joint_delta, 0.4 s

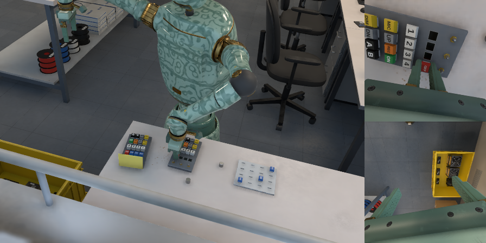R joints 144 75 -111 102 -126 135 -154, 442 -439 1054, 0 0 -100, 76 65 0, 110. L joints -57 136 34 112 113 -55 6, 435 270 771, -9 -5 -99, 89 45 -11, 17. Torso joints 236. Base. Camera 1208 927 1817, -59 -49 -65, -68 73 7

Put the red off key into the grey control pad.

R502499500500499502499500 L501501499500499501501510 B500500500
